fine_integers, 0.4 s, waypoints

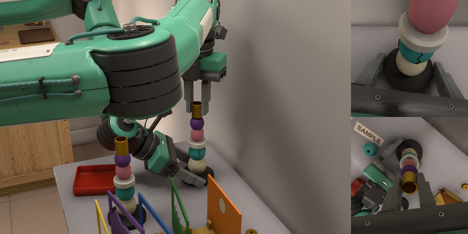R 640 -65 178, 0 -1 -100, 76 -65 0, 23. L 638 -64 16, 81 -15 -57, -18 -98 0, 76. Camera 344 -905 590, 25 86 -44, 96 -29 -2
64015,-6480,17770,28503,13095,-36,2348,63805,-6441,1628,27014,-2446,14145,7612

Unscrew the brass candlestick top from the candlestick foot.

63993,-6416,17642,28511,13099,-47,37,63834,-6383,1474,26996,-2417,14146,6615
